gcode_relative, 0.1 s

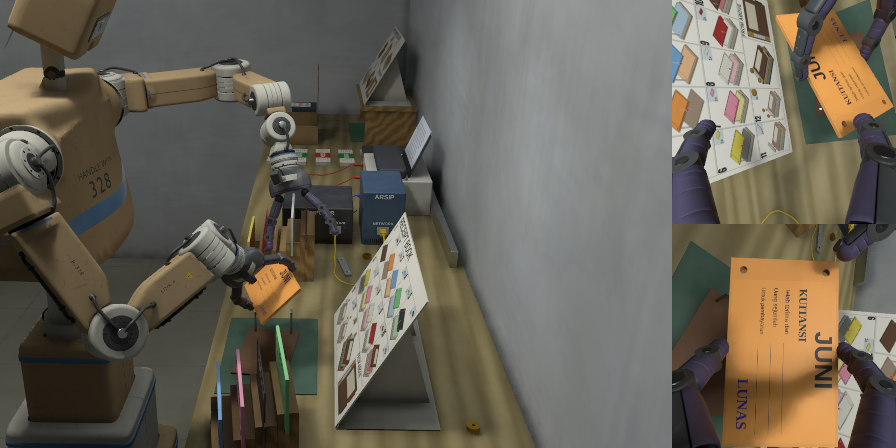R 406 20 155, 43 61 -66, 72 21 66, 99, tips 0 -59 146, 0 57 147. L 467 94 235, 24 -45 -86, -93 13 -33, 126, tips 0 75 146, 0 -74 146. Base. Camera 510 -1379 859, 2 93 -37, 100 -1 2

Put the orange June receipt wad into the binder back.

T1 G91 G1 X0.0 Y-1.0 Z-3.4 A-0.5 B3.5 C-2.0 S84.3
T2 G91 G1 X-1.9 Y-1.5 Z0.1 A0.9 B-3.4 C-1.4 S126.1
